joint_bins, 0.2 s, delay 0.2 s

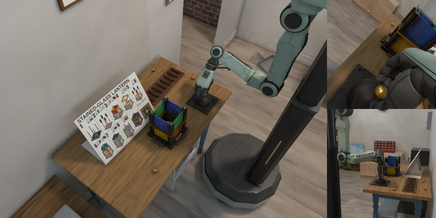R joints 4 -9 113 38 -102 -83, 378 103 70, 0 0 -100, 3 100 0, 44, tips 19 25 148, 31 88 150, 8 88 150, -13 48 79. Torso joints 748. Base. Camera -16 1113 1285, 34 -51 -79, -82 -57 1

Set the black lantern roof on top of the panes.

128 128 128 128 128 128 71 128 128 128 128 126 128 128 126 128 128 128 128 128 128 128 128
